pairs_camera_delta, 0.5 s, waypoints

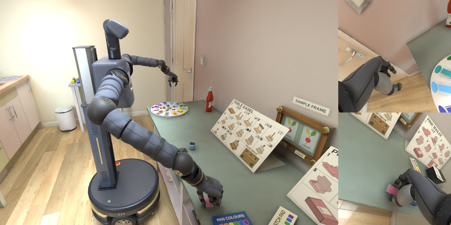R 148 330 690, 2 91 41, 100 -5 8, 11, tips 15 29 124, 16 65 125, 6 44 74, -10 40 66, -21 39 59. L 37 -247 1678, 2 91 41, -90 19 -38, 19, tips 16 -23 125, 15 -70 126, 7 -43 74, -10 -40 66, -21 -39 60. Base. Camera 604, -2 -91 -41

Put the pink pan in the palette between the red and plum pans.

R: position x=-3 y=-30 z=+3 rotation rx=-0.1 ry=-3.9 rz=-1.7 grip=-11 thumb thumb_x=+1 thumb_y=+13 thumb_z=-4 index index_x=+2 index_y=-13 index_z=-4 middle middle_x=+0 middle_y=+0 middle_z=-5 ring ring_x=+0 ring_y=+0 ring_z=-5 little little_x=+1 little_y=+1 little_z=-5 | L: position x=+0 y=+0 z=+0 rotation rx=+0.1 ry=-0.1 rz=+0.0 grip=+1 thumb thumb_x=+0 thumb_y=+0 thumb_z=+0 index index_x=+0 index_y=+0 index_z=+0 ring ring_x=+0 ring_y=+0 ring_z=+0 little little_x=+0 little_y=+0 little_z=+0
